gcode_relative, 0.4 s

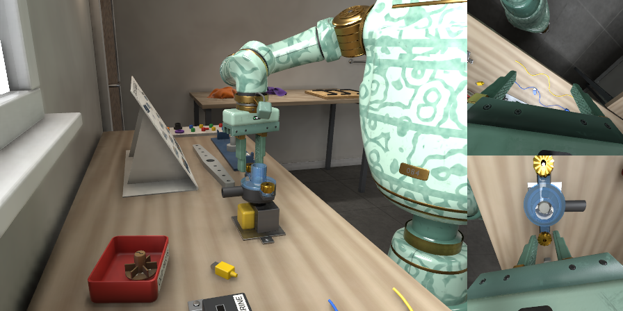R 391 -231 121, 0 0 -100, 99 -17 0, 32. L 320 249 286, -1 0 -100, -1 100 0, 110. Base. Camera 847 327 366, -57 -77 -30, -81 59 0

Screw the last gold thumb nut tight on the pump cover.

T1 G91 G1 X-0.2 Y-0.5 Z0.3 A-0.4 B0.0 C-1.6 S0.0
